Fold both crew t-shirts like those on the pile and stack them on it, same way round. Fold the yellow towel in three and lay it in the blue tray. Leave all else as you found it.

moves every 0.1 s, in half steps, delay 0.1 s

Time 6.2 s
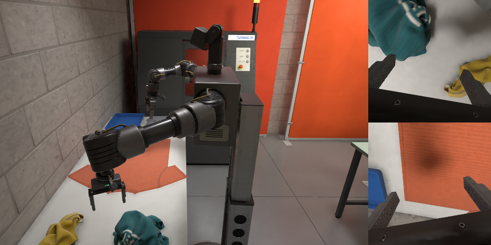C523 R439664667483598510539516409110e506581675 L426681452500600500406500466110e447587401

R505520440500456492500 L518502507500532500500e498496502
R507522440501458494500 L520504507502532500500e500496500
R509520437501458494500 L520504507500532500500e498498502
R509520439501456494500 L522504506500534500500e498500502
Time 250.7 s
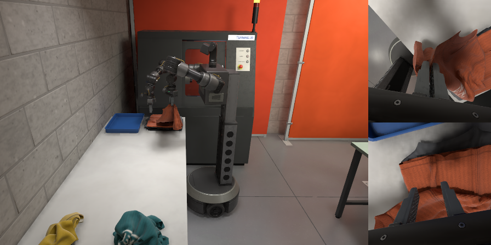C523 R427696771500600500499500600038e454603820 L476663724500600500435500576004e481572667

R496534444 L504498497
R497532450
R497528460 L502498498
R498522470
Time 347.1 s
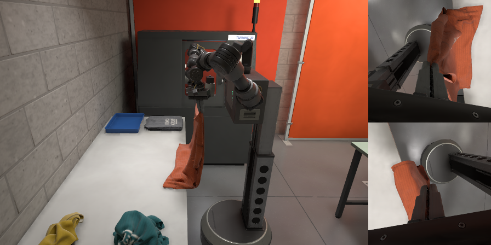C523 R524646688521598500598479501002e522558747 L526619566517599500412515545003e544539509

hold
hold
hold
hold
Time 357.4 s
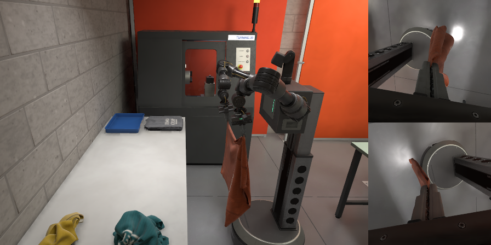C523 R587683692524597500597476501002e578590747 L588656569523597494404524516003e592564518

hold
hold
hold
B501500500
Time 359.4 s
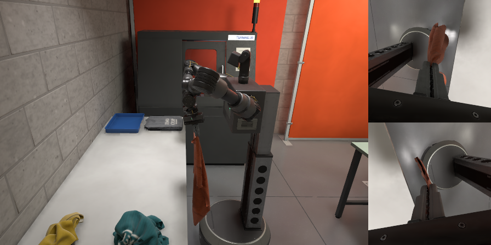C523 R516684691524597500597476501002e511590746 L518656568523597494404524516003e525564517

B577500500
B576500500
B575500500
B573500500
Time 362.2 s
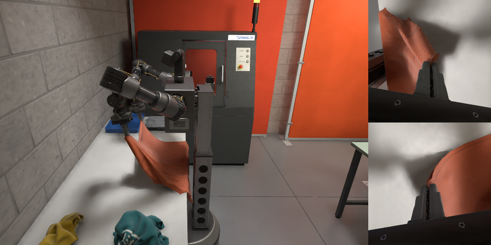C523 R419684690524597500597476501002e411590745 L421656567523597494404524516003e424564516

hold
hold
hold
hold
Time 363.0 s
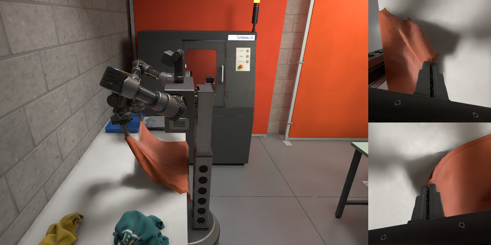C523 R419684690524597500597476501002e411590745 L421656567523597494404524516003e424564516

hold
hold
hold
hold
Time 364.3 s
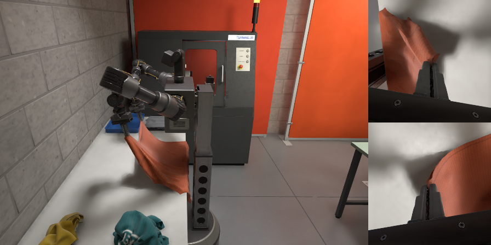C523 R419684690524597500597476501002e411590745 L421656567523597494404524516003e424564516

R480514500 L473520499500502500500
R473520499500500498500 L465526500502502502500
R467522500 L459530500
R465524500 L455532498502502502500
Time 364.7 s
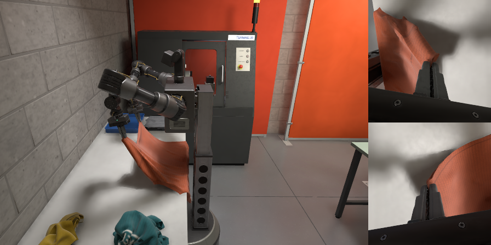C523 R415687690525597500597475501002e410592744 L416660567523597494404524517003e421566517

R463524499 L453532499
R463524499 L453530499500504502500
R463524499500500498500 L453530501
R464524501 L453530501502504502500
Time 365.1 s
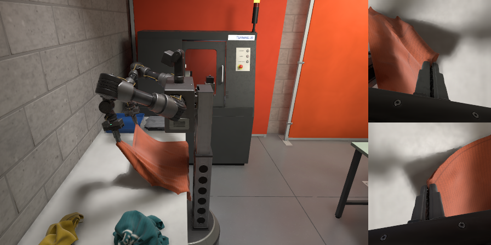C523 R408691690525597500597475501002e408596742 L407666567523597495405523519003e417571519

R463524499 L453532501e481518516
R465522498502500500500 L453530499502502502500
R465522498 L453530499500502502500
R464522501 L453530499500502502500
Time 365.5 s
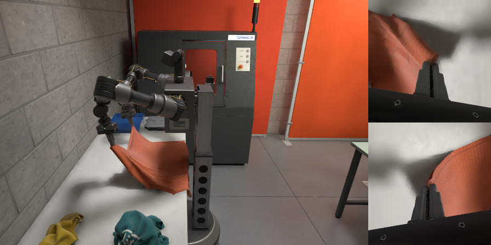C523 R402696690526596500596474501002e405599739 L398672567522597496405523521003e413575523

R463522499500500498500 L451530499502504502500
R461522499e488506478 L451528499
R461522499e487508476 L451528499502502502500
R463522499 L453528501500502502500
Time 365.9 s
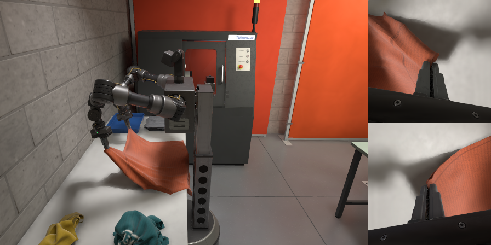C523 R394700690527596500596473501002e403602735 L389678567522598496405522523003e409580526

R463520499 L453528499501504504500
R463522499 L451526499501504504500
R462520501 L451526499501504504500e482534514
R461522499 L449526499501504506500
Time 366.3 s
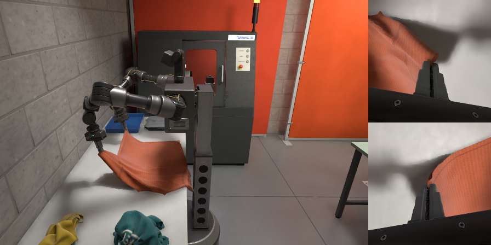C523 R387704689527596500596473501002e401604731 L379683567520598497405520525003e405584530

R461520499 L451528499501504506500
R461520499 L449526499501504506500
R461520499 L449524499501504506500
R461520499 L449524499501506506500
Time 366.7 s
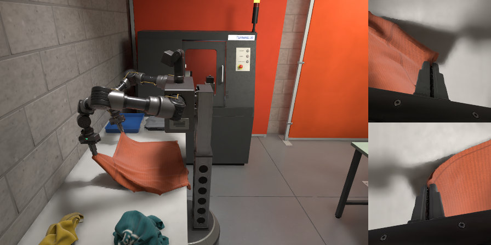C523 R380708689527596500596473501002e398607726 L370688567517598497406517528003e402590534

R459520500500500502500 L449524499501506506500e484536523
R459520500 L449526499e484538525
R461520499 L449526497501504504500
R461518499 L449524497501504506500
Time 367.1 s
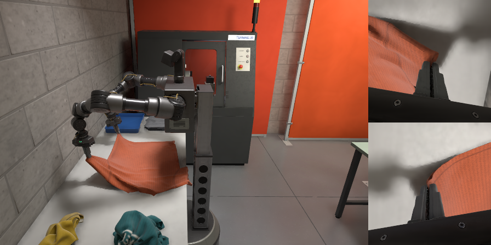C523 R372712689527596500596473501002e396611720 L360693567515599497406515531003e399596539

R459518500 L447522500501506506500
R459518500500500502500e493530465 L447522502501506506500e486540533
R461518499 L449520499499504506500
R465516500 L455520498499504506500
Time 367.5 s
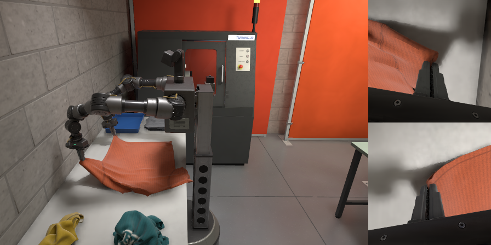C523 R364716689526596500596474501002e394615713 L350698567511599498407511534003e396602546

R471514499 L461516499
R480510500 L473512499
R487504498 L484506501500502502500
hold
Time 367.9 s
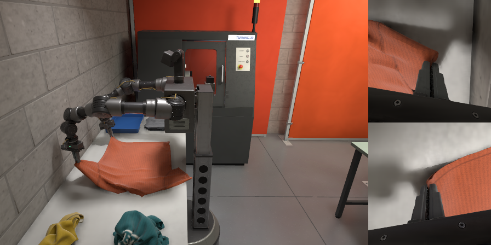C523 R359718689526596500596474501002e393619706 L343701566509600497407510536003e395608554

hold
R502500500
hold
hold
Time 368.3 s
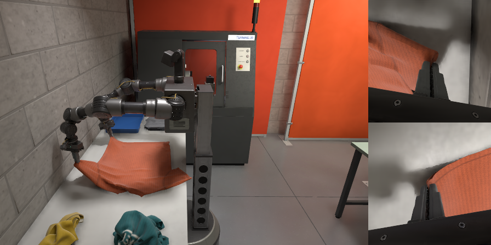C523 R359718689526597500597474501002e393620705 L343701566509600498407509536003e394609554

hold
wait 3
R502498502498500502500 L500490498500498502500
R502494502499500506500 L500478498500496502500
R507490503500500508500 L502462498501494504500
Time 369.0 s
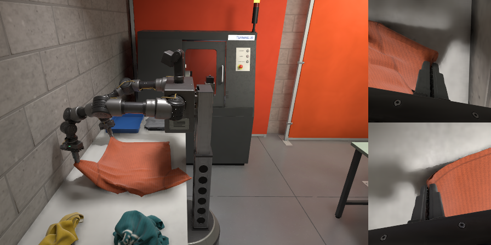C523 R359718689525597500597475501002e393620706 L343700566508600498407509535003e395608554

R510488500500498510500 L504454499501492506500
R513488502500500512500 L504450497501490506500
R514486499499500514500 L507450497503490506500
R516488501499500514500 L518454497503488506500
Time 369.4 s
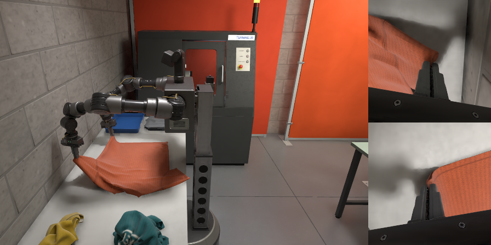C523 R361716689518598500598482501002e395616714 L343691566505600499405505530003e396602549

R520490500499500514500 L528456499501488506500
R520490500500500512500 L539460501501490506500
R520490500500500510500 L545466500501490504500
R518492499500500508500 L543476500503492504500
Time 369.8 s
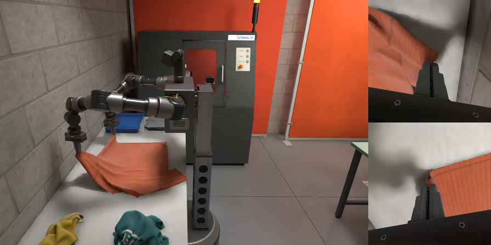C523 R364714689509600500600491501002e397613724 L349683566501600500403501523003e399595539

R514494499500500508500 L535484500500494502500
R508498500 L518492501
L508496500500498500500
hold
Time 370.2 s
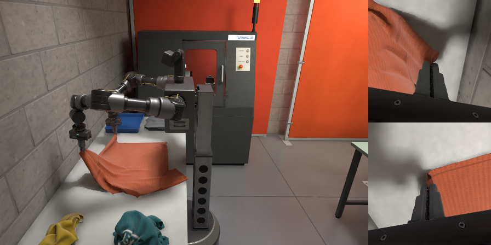C523 R367713689505600500600495501002e399612728 L354680565499600500402500520003e402592532

hold
hold
L500500500
hold
R502500502
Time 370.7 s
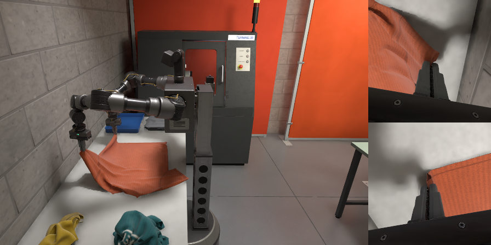C523 R367713689505600500600495501002e399612728 L355681566500600500402500520003e402592531

hold
R502500500
hold
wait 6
B492500500
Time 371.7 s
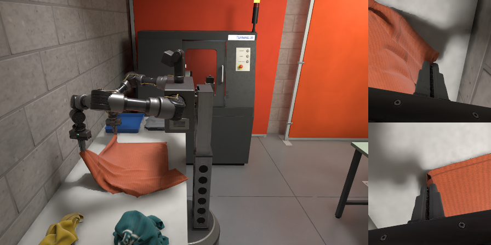C523 R367713689505600500600495501002e399612728 L354681566500600500402500520003e402592531

B477500500
B462500500
B456500500
B460500500
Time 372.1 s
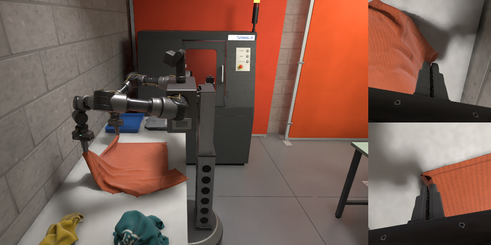C523 R373714689506600500600494501002e407612728 L361682566501600500402501520003e411592531

B474500500
hold
hold
hold
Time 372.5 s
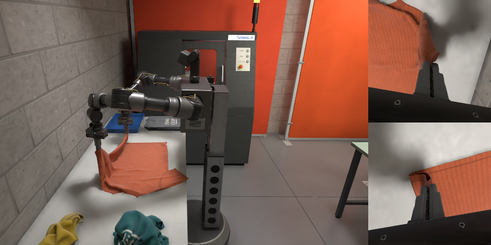C523 R389712689504600500600496501002e419612728 L377679566498600500402498520003e422592531

hold
hold
hold
hold
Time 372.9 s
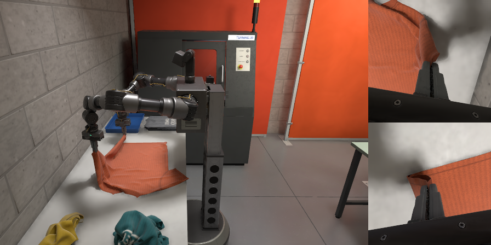C523 R387713689505600500600495501002e418612729 L374681566500600500402500520003e422592531

hold
hold
hold
hold
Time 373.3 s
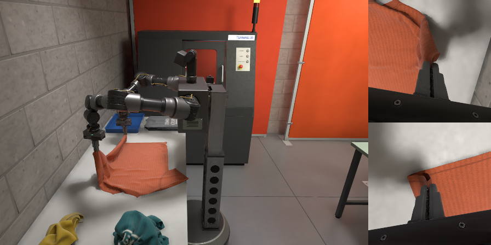C523 R386714689505600500600495501002e418612728 L374681566500600500402500520003e422593532

hold
hold
hold
hold
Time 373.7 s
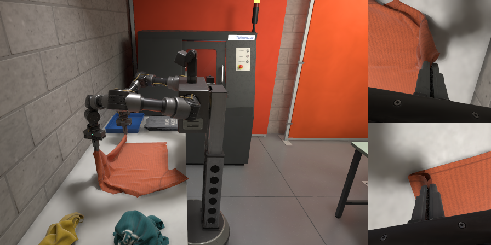C523 R387713689505600500600495501002e418612728 L375680566500600500402499520003e422592532

hold
hold
R502500500500500502500 L511502502500496502500
R500502500501500504500 L517506503501494504500
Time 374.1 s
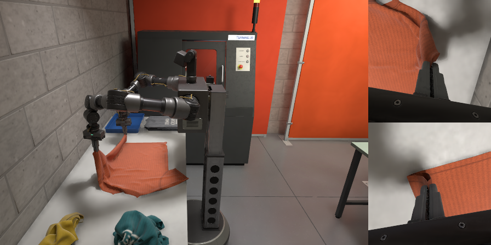C523 R387713689505600500600495501002e418612728 L374681566500600500402500520003e422592532

R500504500499500506500 L525514503501490506500
R502502500500500508500 L533516502501486506500
R502504502500500510500 L540520505501482508500
R504504501500498510500 L542518506502482510500
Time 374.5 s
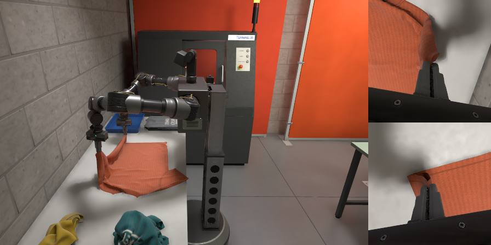C523 R386714690501600500600499501002e419612730 L378683566497600501401497514003e423594527

R502506502500498510500 L544522506502482510500
R502506500500498510500 L542524506502482510500
R500506502500500510500 L542526506501480508500
R502506502500500510500 L542524506501480508500
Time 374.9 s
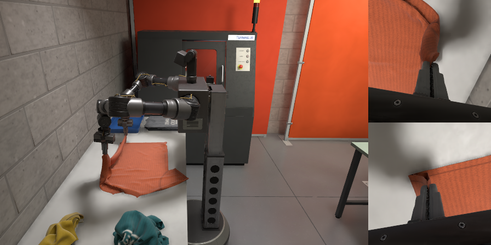C523 R387715690495600500600505502002e420613732 L386687567490600501400490502003e426597520

R502506502500500510500 L542524506500480510500
R502508500500500510500 L542526504500482510500
R502508502500500510500 L540528505502482510500
R502508502500498510500 L539528503501482508500e500514498
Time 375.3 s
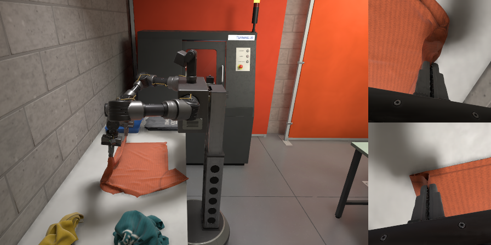C523 R387716690488599500599512502002e421614734 L394692569484599499402484489003e427600518

R502508502500498510500 L538528505501482508500
R502508502500498510500 L538528505500484508500
R504508501500500510500 L538530505500484508500
R504510501500500510500 L537530503500486508500
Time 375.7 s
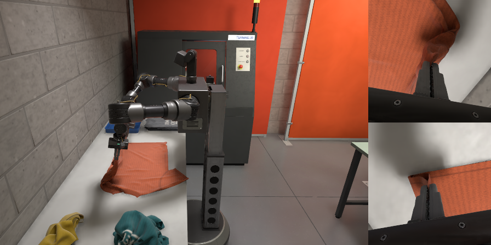C523 R388718690482598500598518503002e422615736 L401697569478598498405479478003e427604517

R504510501500500508500 L535532504500486508500
R502510502500500508500 L535534504500488508500
R502510502500500508500 L535534504500488508500
R504512501502498510500 L535534504500488508500
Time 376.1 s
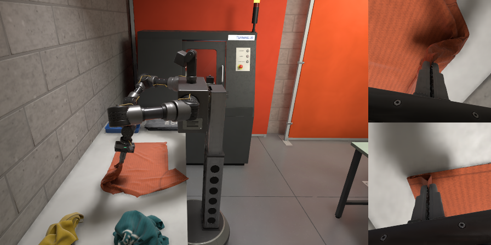C523 R388720690476597500597524503002e423617738 L408703570473596495409473469003e425609520

R504512501502498510500 L535536502500486508500
R504512499500498508500 L535536504501488508500e483526530
R502512502500500508500 L533536502501488508500e481516540
R504512501500500508500e503510504 L531536504500488508500e475514553
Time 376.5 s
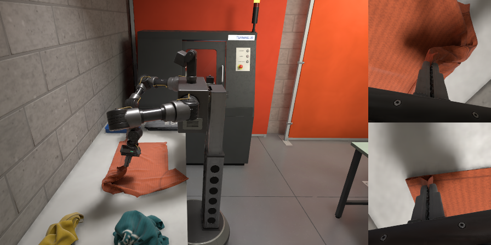C523 R389722690470596500595530504002e423620739 L415710570469595493413469462003e422615525

R506514501500500508500e502510502 L531538502499486506500e480524555
R504512501500498510500 L531536502499488506500
R506518501501498508500 L531540500499488506500
R506516501501498508500 L529538503499488506500
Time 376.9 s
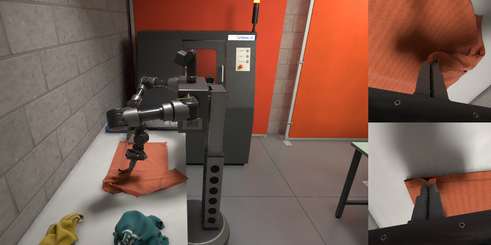C523 R390725691465594499594535505002e424622740 L421717571465593490418465455003e418619534

R504516499500498508500 L527538503499488504500e486530566
R504518501 L525536501499490504500e487520572
R505516503501500506500 L519528503499492504500
R502510502501500504500 L514522501
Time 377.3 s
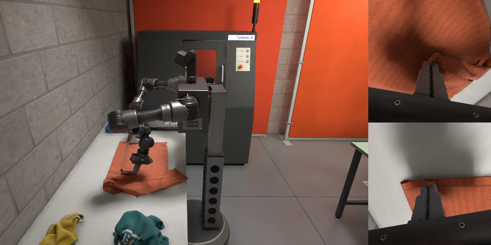C523 R391728691461592499592539506002e425626741 L426725571462592487423461449003e415626548

R502506500
L504506497
R502500500
hold
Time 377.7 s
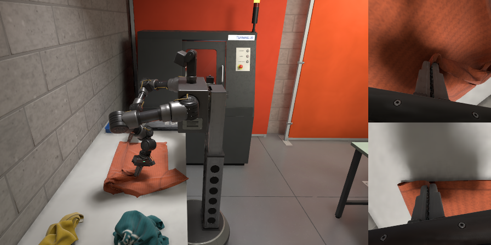C523 R391729691459591500591541506002e425626741 L428728571462591486424461448003e415628550

hold
hold
hold
L496490499498500498500
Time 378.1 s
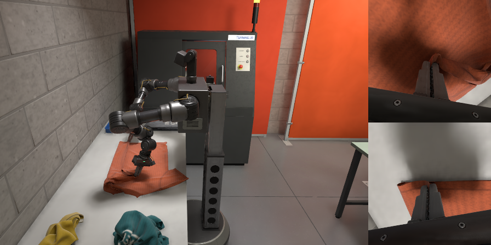C523 R391729691459591500591541506002e425626741 L428728572462591486424461448003e416628550

L491480498495502497500
L483468497493506493500
L478460494490508490500
L474452493490510488500
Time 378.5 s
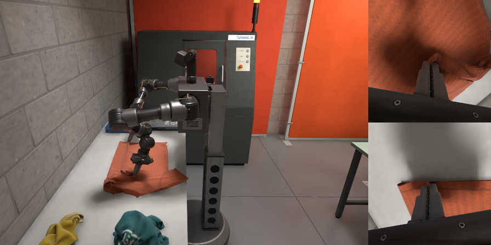C523 R391729691459591500591541506002e425626741 L425723571465592483421461452003e415622548

L472448493490512488500
L470448493490512488500
L468448494487512486500
L468450494487512486500
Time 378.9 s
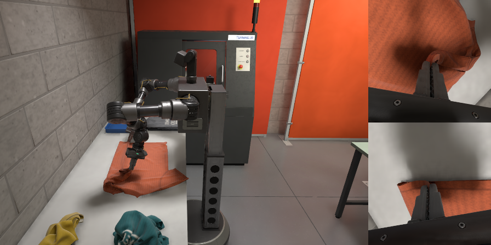C523 R391729691459591500591541506002e425626741 L420714570470593480415465460003e416613544

L466450494485510486500e504440501
L466450492483510487500e504444509
L464450493483512487500e505446515
L464450494483512485500
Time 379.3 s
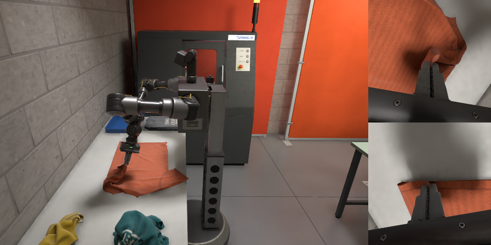C523 R391729691459591500591541506002e425626741 L414704568477593472410469470003e416601544

L464450493481510485500e505444528
L464452493481510485500e506440542
L462452491481510487500e506448544
L460452493481512487500e506456533
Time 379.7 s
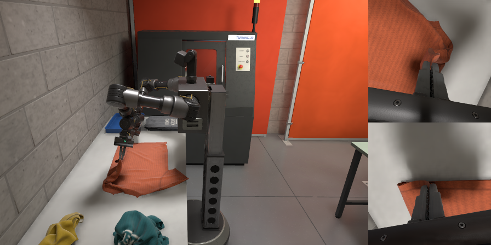C523 R391729691459591500591541506002e425626741 L407695567484592463405475480003e418591548

L460452493483512487500e506468533
L460454491483510485500e507466546
L459454489483510483500e508462555
L459454489482508481500e508468553
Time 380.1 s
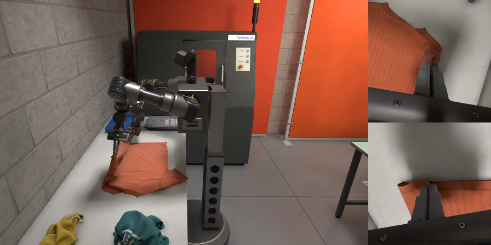C523 R391729691459591500591541506002e425626741 L399686566490588454402483489003e419584555

L458454492484508481500e505480550
R500500500 L460458491485508483500
L462462491485508485500
L470472491488506488500
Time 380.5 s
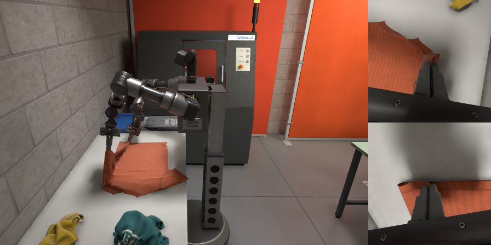C523 R391729691459591500591541506002e425626741 L391678564498584445400494495003e420579565

L477478494492504489500
L487488496
hold
hold
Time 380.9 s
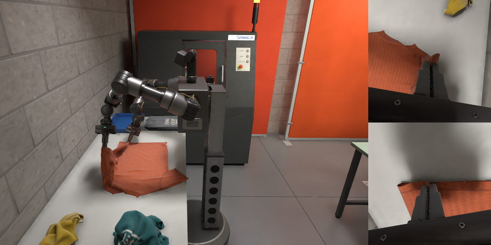C523 R391729691459591499591541506002e425626741 L387674563501581441400500498003e420579571

hold
hold
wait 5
L508502500500500502500
L516508501503498506500
